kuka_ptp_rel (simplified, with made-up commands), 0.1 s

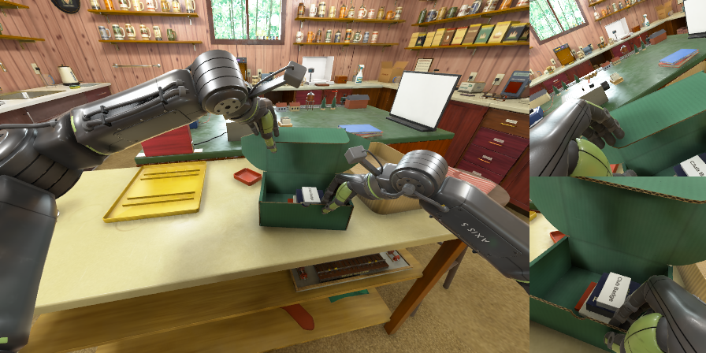R joints 72 40 -54 108 -114 75 -116, 520 -75 83, -4 47 -88, 100 10 0, 3, tips 15 37 125, 17 55 125, 4 55 125, -13 55 122, -24 55 109. L joints 111 35 -79 102 63 -78 80, 556 69 243, 33 -27 -90, -94 -11 -31, 40, tips 15 -19 125, 21 -74 125, 4 -74 126, -12 -76 121, -27 -77 110. Torso joints 243. Base. Head 10 32. Camera 110 15 415, 84 14 -52, 17 -99 0

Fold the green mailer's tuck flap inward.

R: PTP_REL {A1 0.17, A2 0.03, A3 0.10, A4 -0.02, A5 0.19, A6 0.15, A7 -0.04}
R: GRIP(30.3)
R: SET_thumb({thumb_x 0.0, thumb_y -6.0, thumb_z 0.3})
R: SET_index({index_x 1.2, index_y 5.3, index_z -0.1})
R: SET_middle({middle_x 0.0, middle_y 4.4, middle_z -0.1})
R: SET_ring({ring_x 0.5, ring_y 5.0, ring_z -0.5})
R: SET_little({little_x -1.6, little_y 11.0, little_z -0.6})
L: PTP_REL {A1 0.87, A2 -0.09, A3 0.96, A4 -3.46, A5 3.64, A6 -1.61, A7 -3.39}
